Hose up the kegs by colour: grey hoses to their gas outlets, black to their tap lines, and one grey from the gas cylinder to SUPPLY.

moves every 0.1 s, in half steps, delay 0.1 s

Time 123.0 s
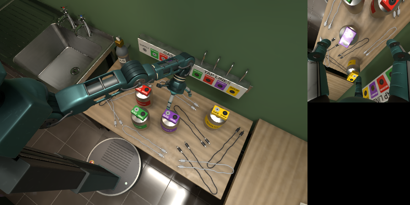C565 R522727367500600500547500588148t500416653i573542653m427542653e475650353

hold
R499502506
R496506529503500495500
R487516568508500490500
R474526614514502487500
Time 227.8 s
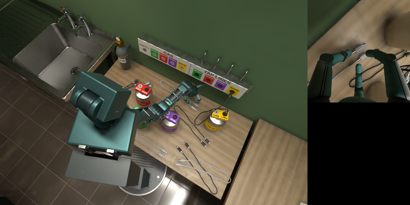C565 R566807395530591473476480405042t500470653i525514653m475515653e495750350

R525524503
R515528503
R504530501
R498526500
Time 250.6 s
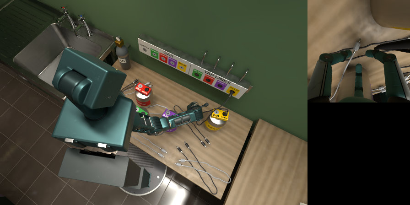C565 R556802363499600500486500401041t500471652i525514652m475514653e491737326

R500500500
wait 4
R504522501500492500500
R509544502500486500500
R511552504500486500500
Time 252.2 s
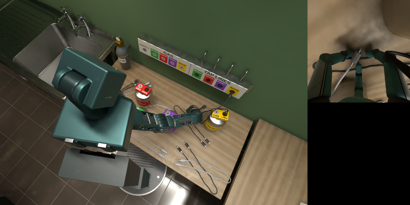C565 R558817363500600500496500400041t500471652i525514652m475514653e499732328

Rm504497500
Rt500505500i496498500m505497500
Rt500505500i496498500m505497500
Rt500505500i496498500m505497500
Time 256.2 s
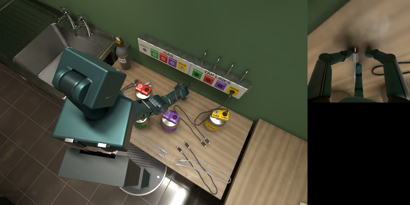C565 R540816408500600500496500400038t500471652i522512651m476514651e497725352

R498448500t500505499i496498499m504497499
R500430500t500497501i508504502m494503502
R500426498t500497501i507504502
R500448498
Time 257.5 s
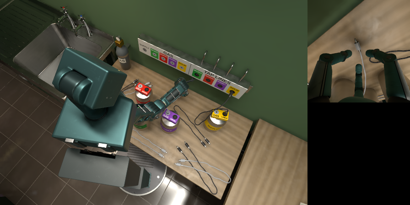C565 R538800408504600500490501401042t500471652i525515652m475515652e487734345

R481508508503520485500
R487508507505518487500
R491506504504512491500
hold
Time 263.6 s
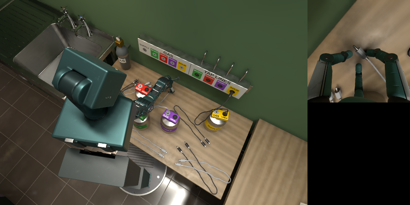C565 R519817424517599502474507404041t500473651i527516652m476514652e476734353

R500460502
R500444502
R500430500
R500426498
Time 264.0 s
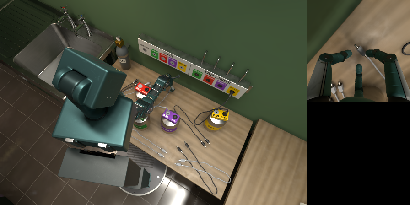C565 R519808425517599502474507404042t500471652i526515652m474515652e474736349

R500450498
hold
hold
R500500502
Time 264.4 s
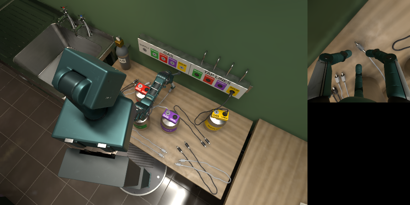C565 R519799424517599502474507404042t500471652i525515652m474515652e474737348

R500500502500498498500t500502500i498499500m502499500
R500502498497488496500t500504500i496498500m503498500
R499504494495474495500m503498500
R500508490492458489500t500504500i496498500m503498500
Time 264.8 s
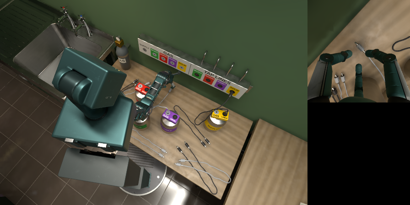C565 R519800424518598502480506402037t500474652i523513652m476514652e474737348

R500510490491446486500t500504500i496498500m503498500
R500510488489438486500m503498500
R499510486489432486500t500501500m501499500
R501510485491430486500t500504498i493496497m506496497
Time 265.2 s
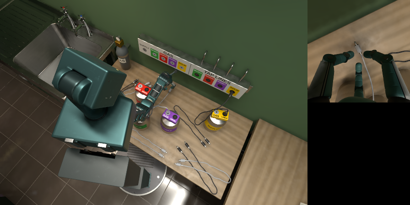C565 R519801422525597503513500401029t500478652i520511652m479512652e474737346

R501510485491430487500t500499500i499500500m501500500
R503510485491428487500t500504499i495497498m505497498
R501510487493428487500t500508497i491495495m510494496
R503510487496430489500t500511495i486492492m514492493
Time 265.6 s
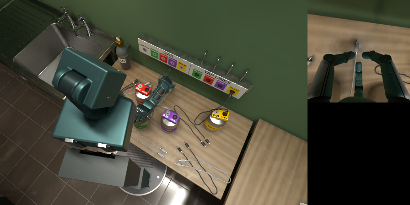C565 R519803419531594511558491419023t500479651i516509651m483510651e475738344

R503510487498432490500t500496502i506503503m496503503
R503510487498438490500
R502508489498444492500
R502506491499456494500
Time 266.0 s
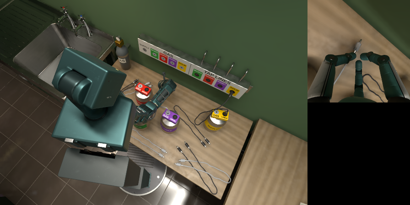C565 R520805417530592524588484455018t500481651i514508651m486508651e478737344

R501504494499468496500
R501504496499480496500
R500502498500488498500
hold
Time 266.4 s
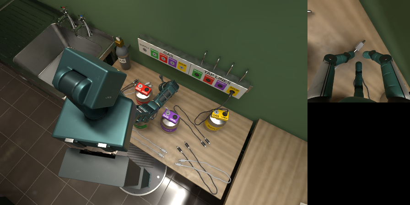C565 R520807416526591531596480479025t500479652i518510652m482510652e481736345

hold
hold
hold
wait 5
R502512510
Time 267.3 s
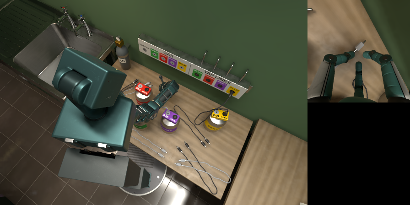C565 R520807416525591531596480480025t500479652i518511652m482510652e481736345

R504522522
R508528527500502498500
R507526525
R503528516
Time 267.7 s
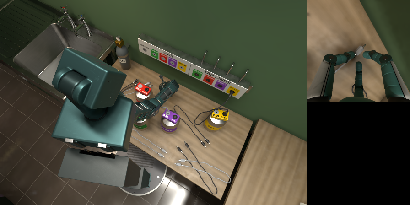C565 R521811420526591531596479480025t500479652i518511652m482510652e483734349

R501528506
R500528498
R500522500
R500520500
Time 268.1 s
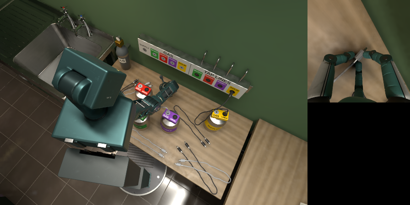C565 R522816422527591532596479480026t500479652i520511652m482510652e486730354

R500516502
R503510505i494497499
R503508505t500499501i494497499
R501508504500500500500i495497499
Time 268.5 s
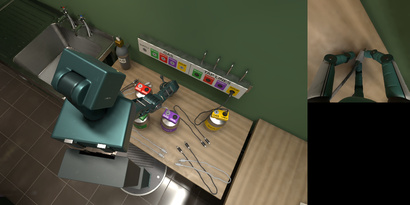C565 R522817423527591532596479479026t500480652i520512652m482510652e488727356

R498510500502500500500t500501501i499499500m502499500
R498510498507500494500t500504501i501501501m504498500
R500510498514500489500m504498500
R498510498519500482500t500504500m504498500
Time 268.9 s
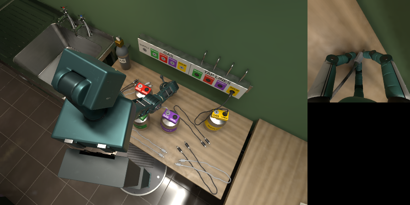C565 R523817424531588537595476478020t500484652i519511652m485509652e486730353

R499510496524500479500t500501500i497498499m502499499
R497510495526500478500t500504498i491495496m507496497
R499510494524500479500t500507496i486492493m511494494
R499508496515502485500t500509496m513493493
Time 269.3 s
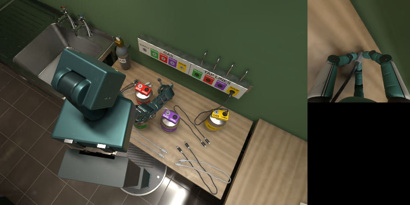C565 R523817424541576550591468474017t500486652i517510652m486508652e480736345

Rt500508496
R500506500500500500500
hold
hold
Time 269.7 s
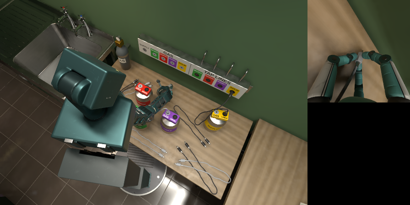C565 R523817424545572554589465472015t500486651i516509651m486508651e477738342

R500504498
Rt500512494i484491491m517490490
R500498498t500525484i469482476m532482474
R500492498t500537470i457475455m544475452
R500482500t500536471i458476457m543475453
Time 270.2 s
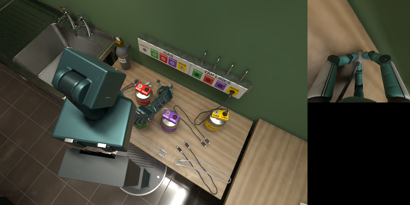C565 R523817423545572553590465472014t500487651i515509651m487508651e477738342

R500474500t500531477i463479466m538478463
R500470500t500527482i467481472m534480470
R500472500
R500482500
